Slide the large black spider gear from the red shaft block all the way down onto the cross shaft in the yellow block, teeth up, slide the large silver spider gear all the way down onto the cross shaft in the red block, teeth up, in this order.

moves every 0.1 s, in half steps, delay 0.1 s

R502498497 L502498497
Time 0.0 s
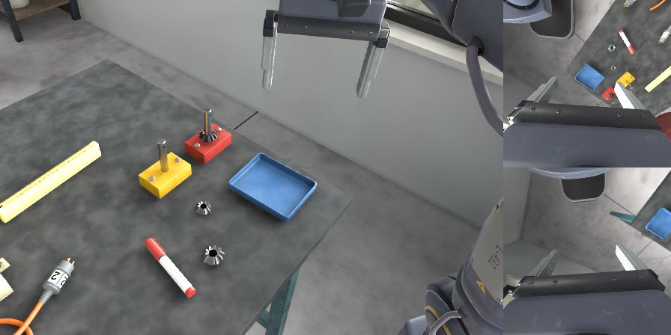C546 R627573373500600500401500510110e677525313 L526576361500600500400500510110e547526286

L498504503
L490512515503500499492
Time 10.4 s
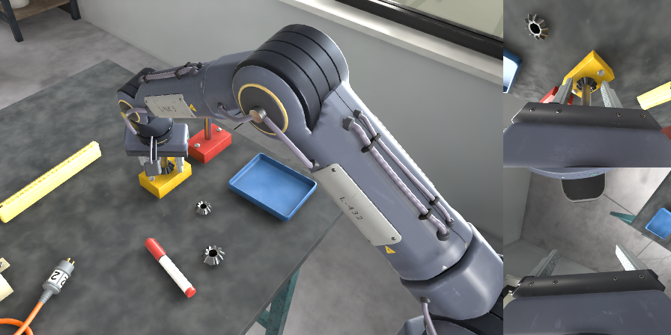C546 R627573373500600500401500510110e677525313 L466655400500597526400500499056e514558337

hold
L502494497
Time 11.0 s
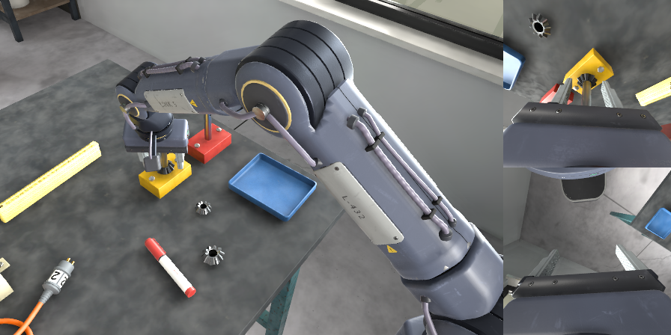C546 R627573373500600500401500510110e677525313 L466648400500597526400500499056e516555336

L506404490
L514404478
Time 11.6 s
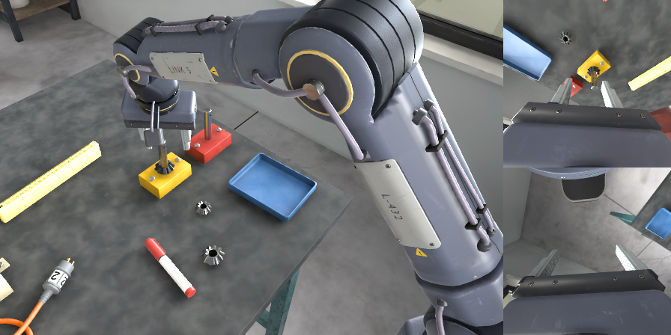C546 R627573373500600500401500510110e677525313 L474629386501597526400500504056e525539322

L554510407500508500500
L554510407500508500500
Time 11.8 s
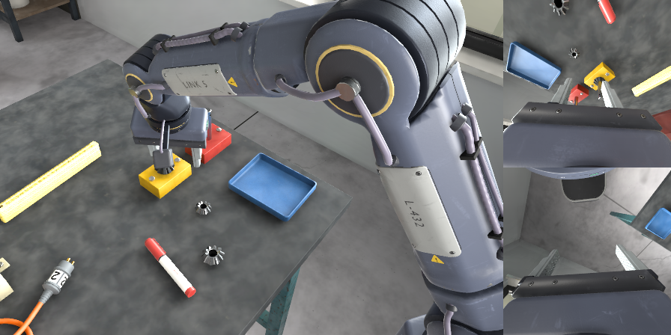C546 R627573373500600500401500510110e677525313 L479631376502596526400500507056e529535315

L554514407498508499500
L553522408498508499500
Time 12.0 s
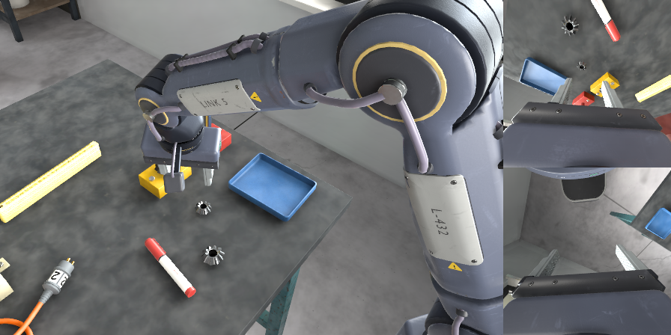C546 R627573373500600500401500510110e677525313 L485632366502597526400500509056e534531310

L545538422500508500500
L536556435500506500500
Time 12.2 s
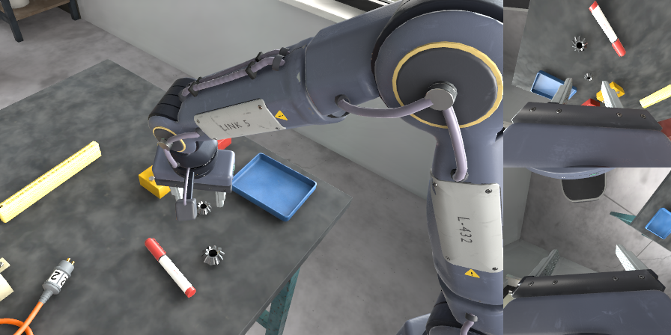C546 R627573373500600500401500510110e677525314 L490636358503597526401500512056e537529307

L523570460
L514574478
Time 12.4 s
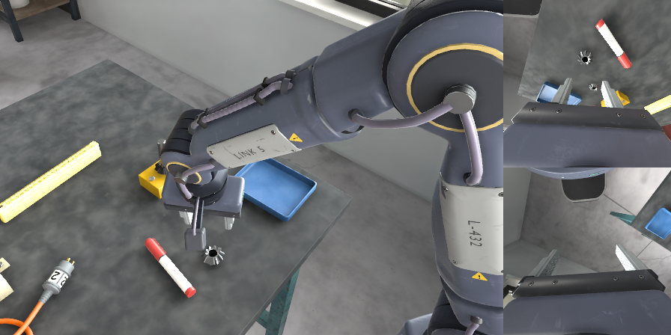C546 R627573373500600500401500510110e677525314 L492644353503597526401500514056e535530308

L506558490
L503538495
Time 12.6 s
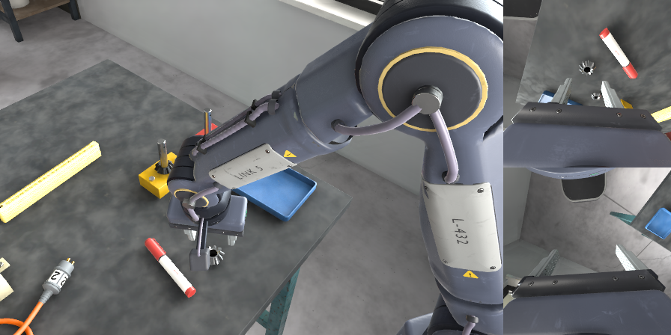C546 R627573373500600500401500510110e677525314 L493651352504597526401500514056e531532310

L501518498
hold
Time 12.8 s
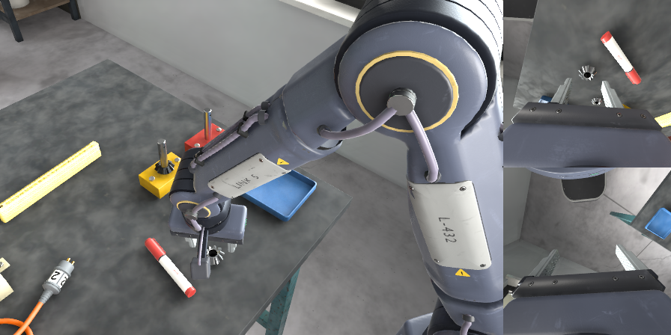C546 R627573373500600500401500510110e677525313 L493653352504597526401500514056e530534311

L501498498
hold
hold
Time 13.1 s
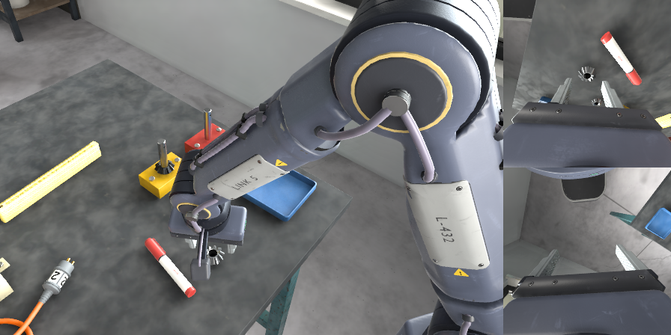C546 R627573373500600500401500510110e677525313 L493653352503597526401500514056e530534311

L503508499
L503520499
L503528499
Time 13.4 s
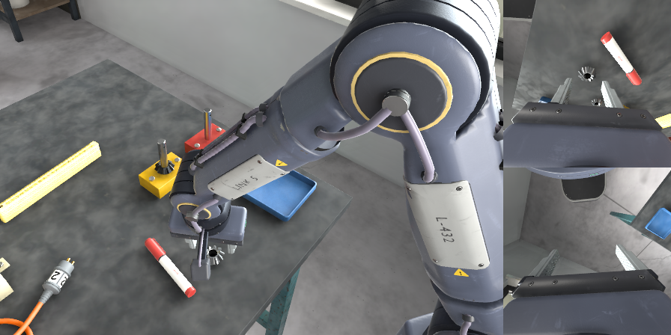C546 R627573373500600500401500510110e677525314 L493655353504597526401500514056e528535312

L501530498500502500500
L502526497
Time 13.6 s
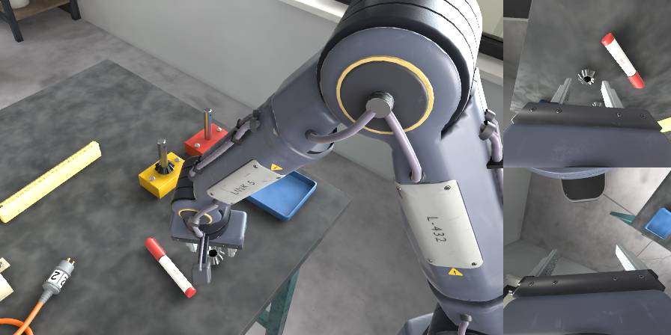C546 R627573373500600500401500510110e677525314 L493658353504597526401500514056e526536313

L502518497
L503510499
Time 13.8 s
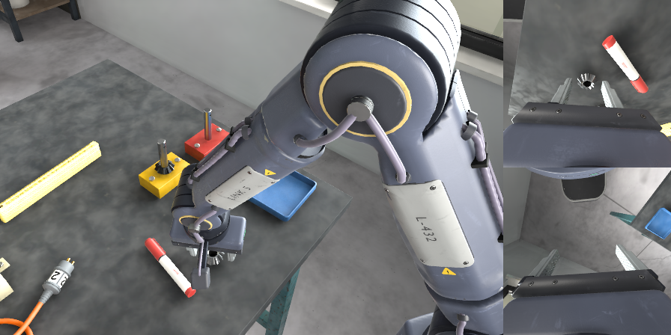C546 R627573373500600500401500510110e677525313 L493661352504597525401500514056e525538314

L501502498
L501498498
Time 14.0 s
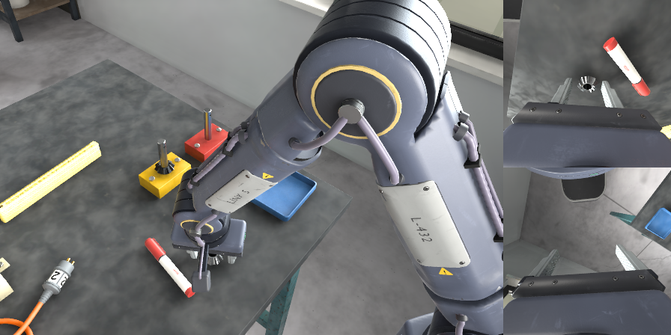C546 R627573373500600500401500510110e677525313 L493662353504597525401500514056e524538314

L501498498500500500468
hold
L501498498
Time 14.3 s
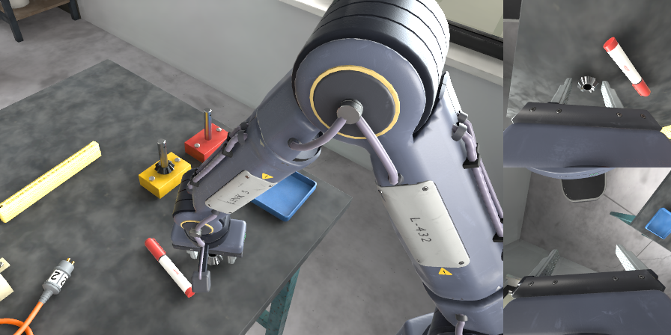C546 R627573373500600500401500510110e677525313 L493662353504597525401500514056e524538314

hold
hold
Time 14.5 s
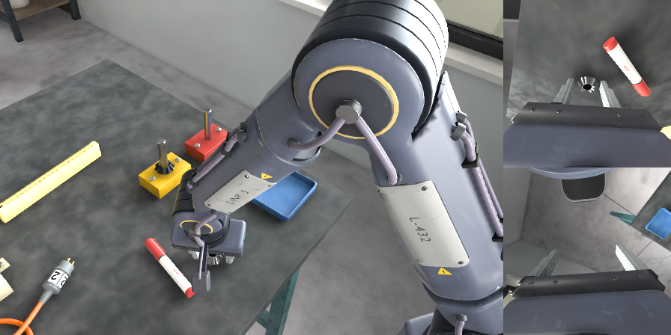C546 R627573373500600500401500510110e677525313 L493662353504597525401500514040e524538314

hold
hold
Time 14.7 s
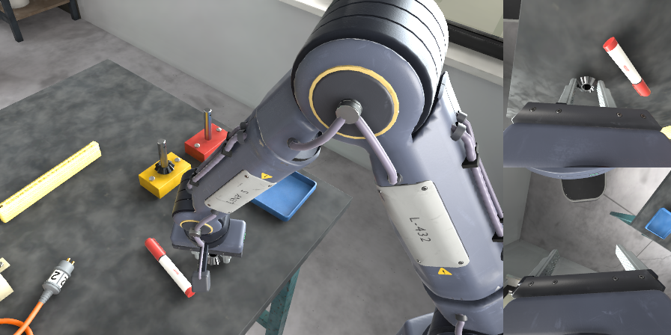C546 R627573373500600500401500510110e677525313 L493662353504597525401500514039e524538314

hold
L501482498
L502464501
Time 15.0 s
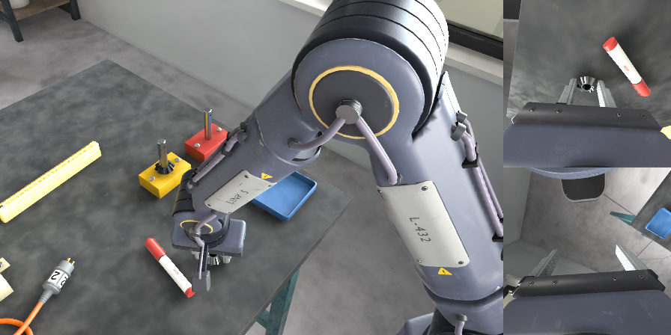C546 R627573373500600500401500510110e677525313 L493661353504597525401500514039e525537314

L501442513
L500426526
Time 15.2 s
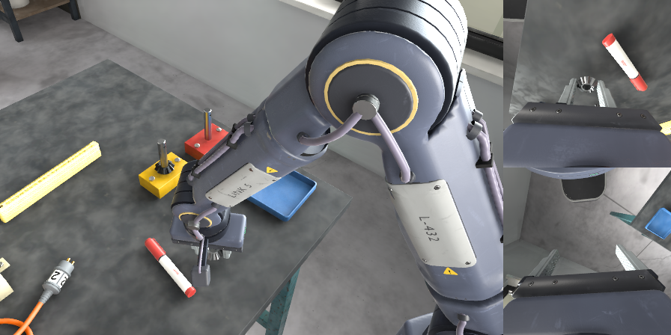C546 R627573373500600500401500510110e677525313 L493657353504597525401500514039e526536313

L497426550
L494434574
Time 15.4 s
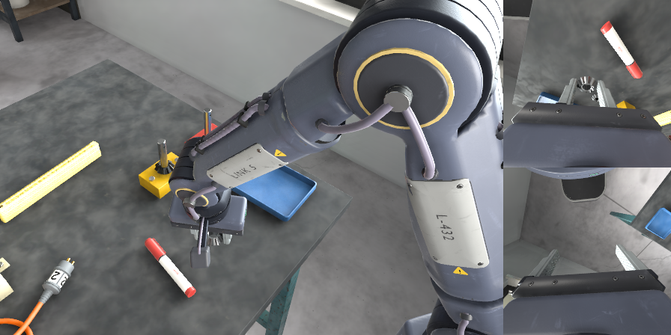C546 R627573373500600500401500510110e677525313 L493649357504597525401500514039e531533311

L493454590
L494464600
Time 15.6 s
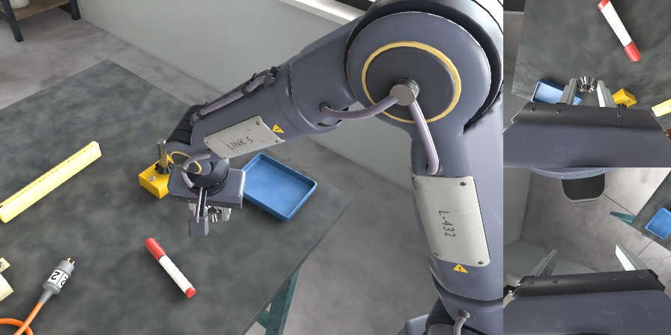C546 R627573373500600500401500510110e677525314 L492642368504597525401500514039e532533313

L494470603
L494470600
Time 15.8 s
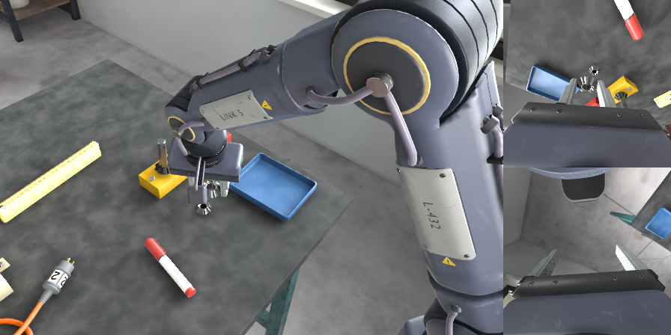C546 R627573373500600500401500510110e677525314 L491640376504597525401501514039e531534315

L495470598
L494470600
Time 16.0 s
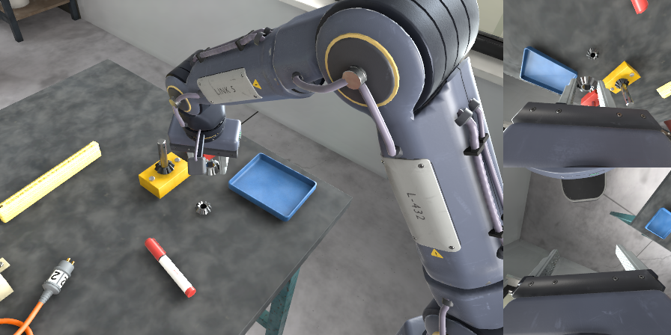C546 R627573373500600500401500510110e677525313 L490636390504597525401501514039e529537323

L493470602
L491472601
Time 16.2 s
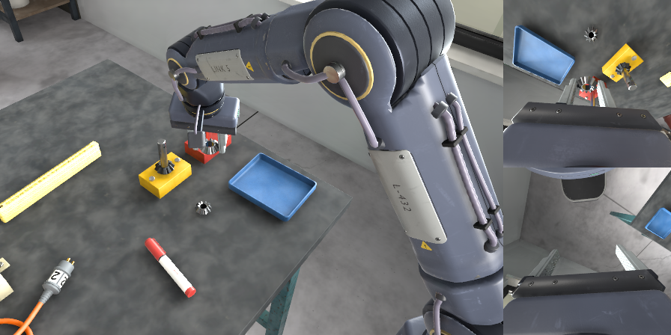C546 R627573373500600500401500510110e677525313 L489633401504597525401501514039e528541329

L492472599
L495474594
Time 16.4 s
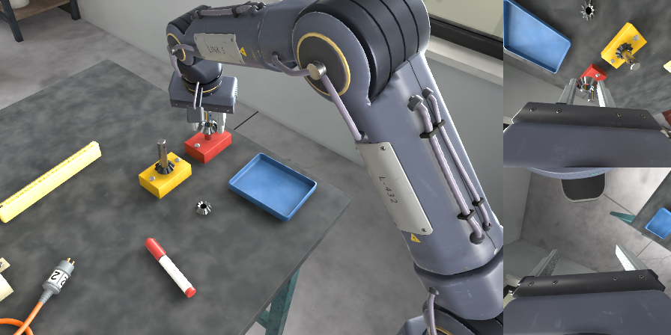C546 R627573373500600500401500510110e677525313 L488631412504597525401501514039e527545336

L496484578
L497496562503500499500
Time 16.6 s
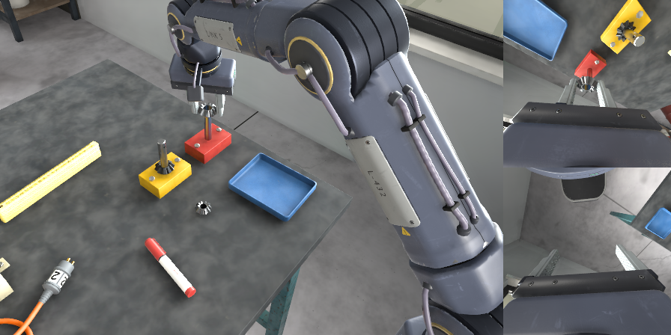C546 R627573373500600500401500510110e677525313 L488629421504597525401501514039e526550342

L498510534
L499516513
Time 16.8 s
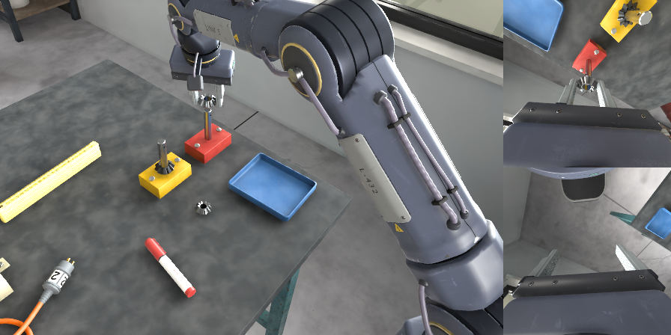C546 R627573373500600500401500510110e677525313 L487629425505597525401501514039e526552344

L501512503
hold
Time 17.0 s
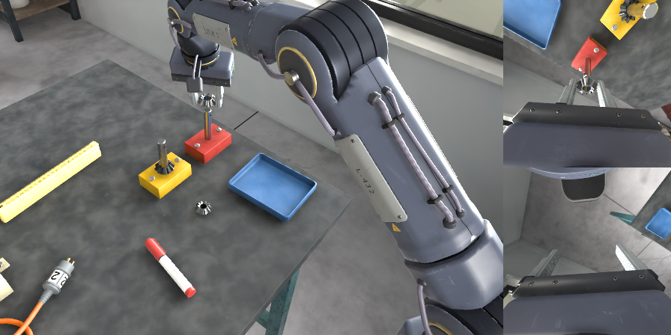C546 R627573373500600500401500510110e677525313 L487632426505597526401501514039e525554346

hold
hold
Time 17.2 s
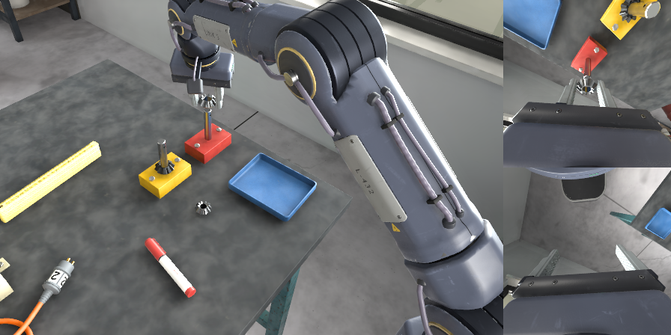C546 R627573373500600500401500510110e677525313 L487632426505597526401501514039e525554346

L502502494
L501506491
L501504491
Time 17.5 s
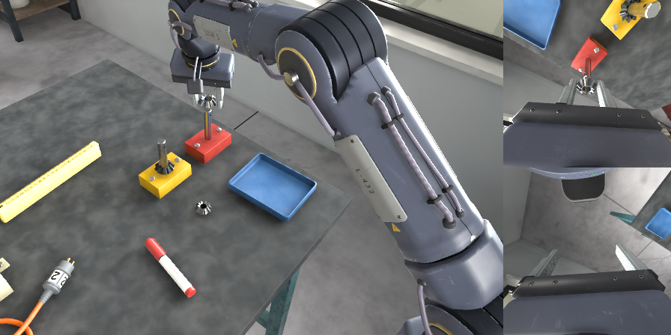C546 R627573373500600500401500510110e677525313 L487633425505597526401501514039e525554346

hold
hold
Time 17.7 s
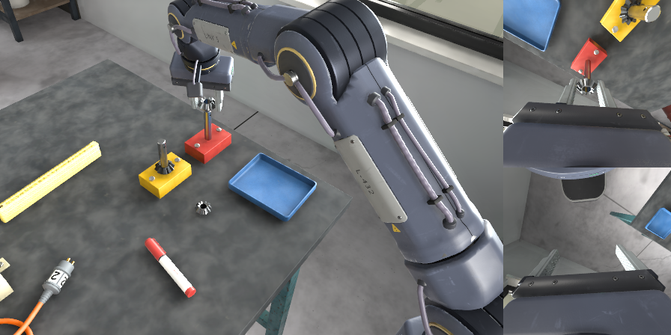C546 R627573373500600500401500510110e677525313 L487633425505597526401501514039e525554346

hold
L501500498
L501504498
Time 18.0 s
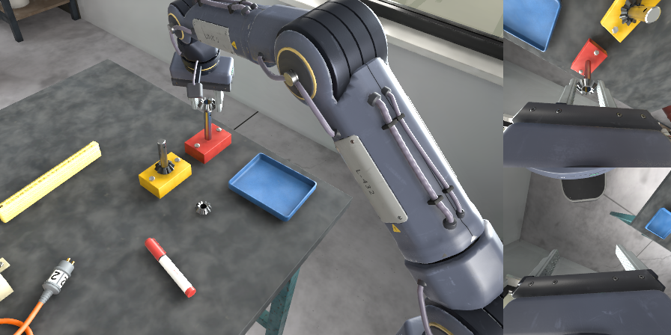C546 R627573373500600500401500510110e677525313 L487633425505597526401501514039e525554346

L502506497499500502500
L502504497
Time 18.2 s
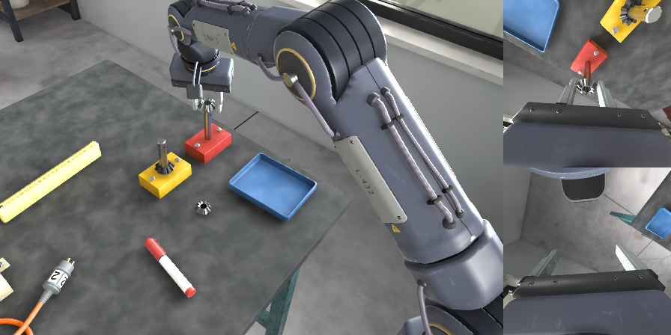C546 R627573373500600500401500510110e677525313 L487634425504597525401501514039e525554346

L501502498
L501502498
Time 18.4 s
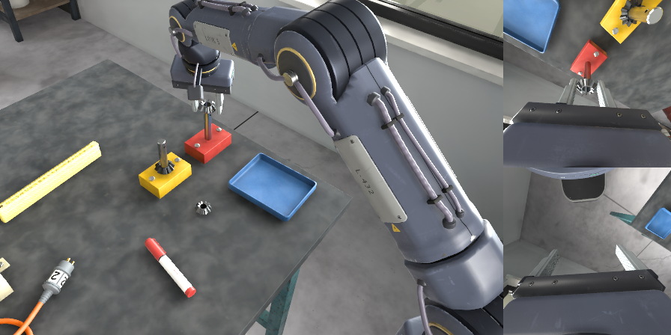C546 R627573373500600500401500510110e677525313 L487635425504597525401500514039e525554346

L501504498
L501504498
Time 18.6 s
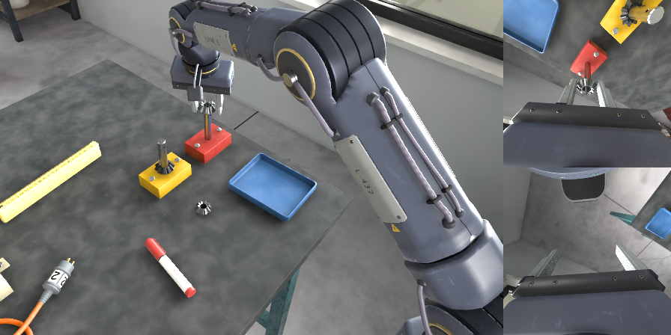C546 R627573373500600500401500510110e677525313 L487636425504597525401500514039e525555346

L501502498
hold
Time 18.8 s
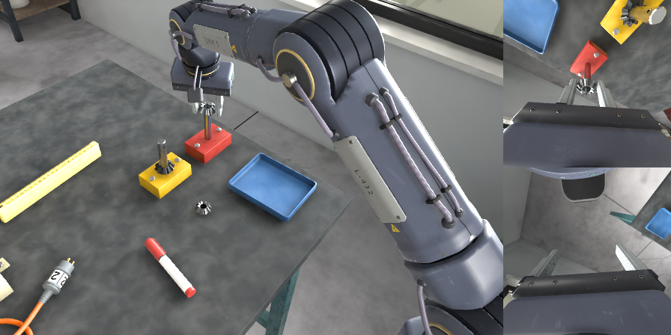C546 R627573373500600500401500510110e677525313 L487636425504597525401500515039e525555347

hold
L501510498
L501524498
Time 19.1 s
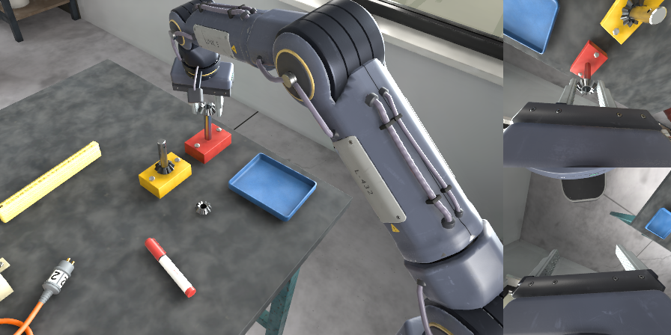C546 R627573373500600500401500510110e677525313 L487636425504597525401500514039e524555347

L501538498
L501546498
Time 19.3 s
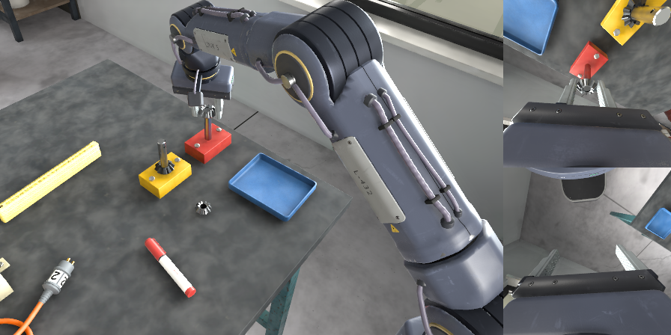C546 R627573373500600500401500510110e677525313 L487640425504597525401500514039e524557347

L501552498
L501552498
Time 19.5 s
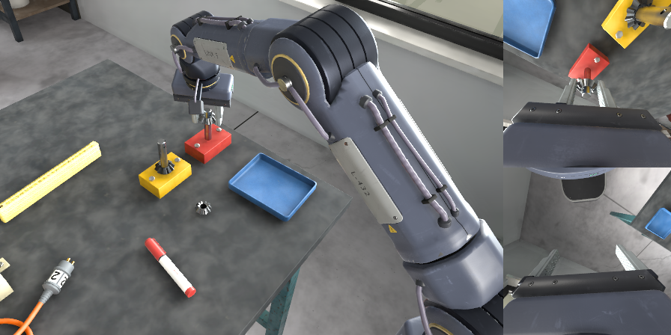C546 R627573373500600500401500510110e677525313 L487646425504597525401500514039e523559349

L501540498
L501528498
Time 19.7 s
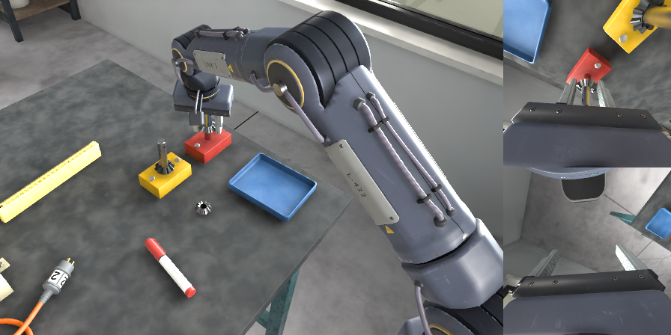C546 R627573373500600500401500510110e677525313 L487651425504597525401500514039e522561350

L501516498
L501510498
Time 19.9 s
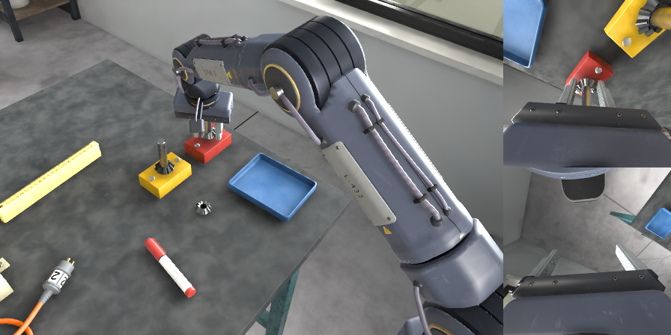C546 R627573373500600500401500510110e677525313 L487654425504597525401500515039e522562350

hold
L501500498
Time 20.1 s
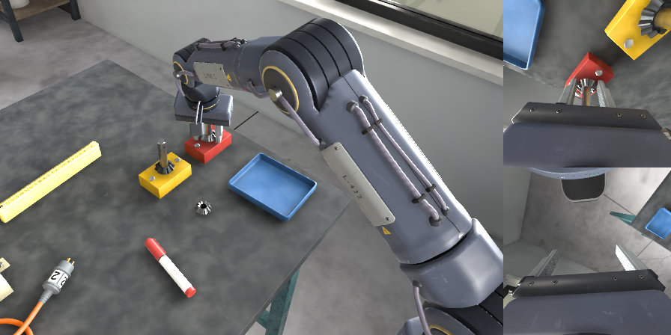C546 R627573373500600500401500510110e677525313 L487655425504597525401500515039e522562350

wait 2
L501498498500500500511
L501498498500500500517
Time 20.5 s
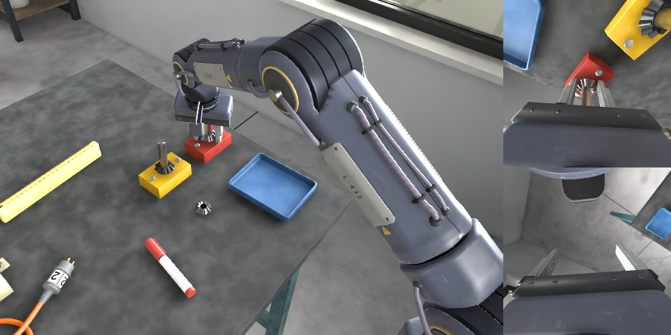C546 R627573373500600500401500510110e677525313 L487655425504597525401500515039e522562350

hold
hold
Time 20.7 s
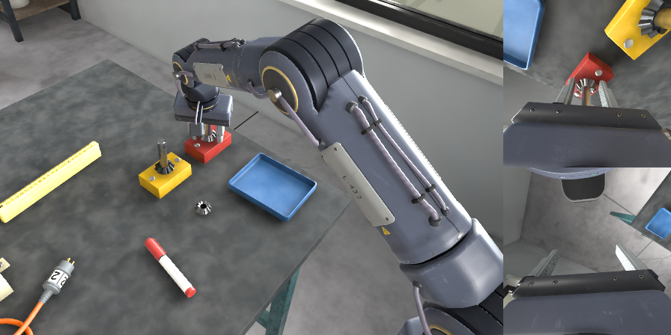C546 R627573373500600500401500510110e677525313 L487655425504597525401501515056e521562350

L504496498
L504494498
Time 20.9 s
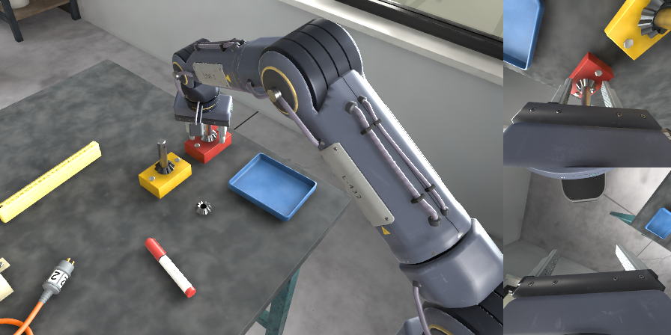C546 R627573373500600500401500510110e677525313 L487655425504597525401500514056e522562350

L502486497
L501472498500500500540
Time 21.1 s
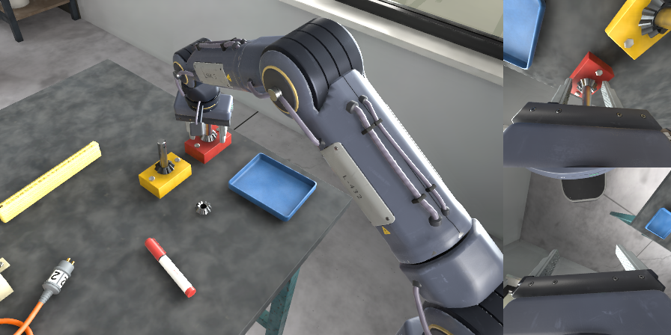C546 R627573373500600500401500510110e677525313 L487654425504597525401500514056e522562350

L501448498500500500540
L501426498500500500540
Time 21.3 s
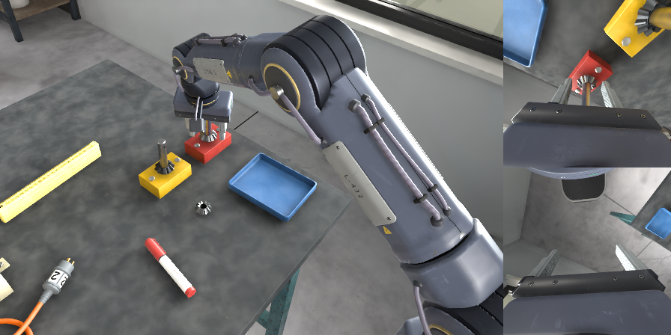C546 R627573373500600500401500510110e677525313 L487649425504597525401501514056e522560349

L502410497500500500540
L504404498500500500540
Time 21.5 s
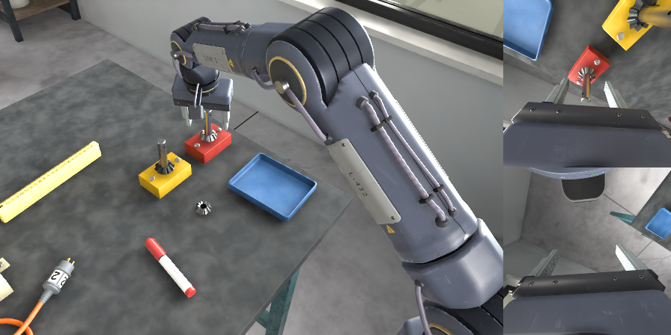C546 R627573373500600500401500510110e677525313 L487640425504597525401501514083e524556347

L501406498500500500527
L501418498
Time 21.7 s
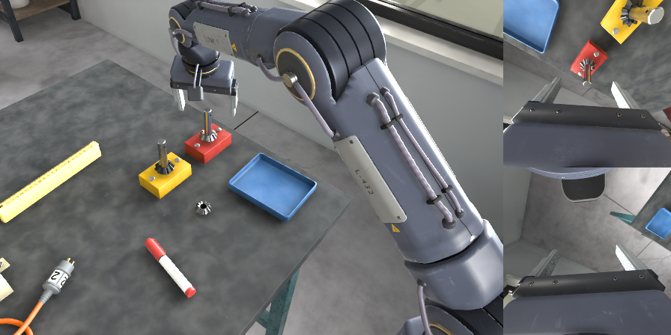C546 R627573373500600500401500510110e677525313 L487630425504597525401500514110e525553345

L501440498
L502462497
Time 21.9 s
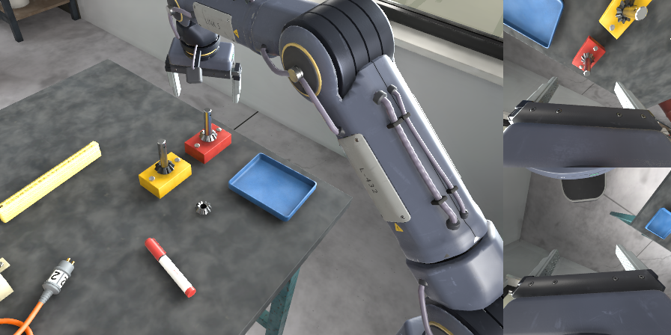C546 R627573373500600500401500510110e677525313 L487624425504597525401500514110e526552345

L504480498
hold
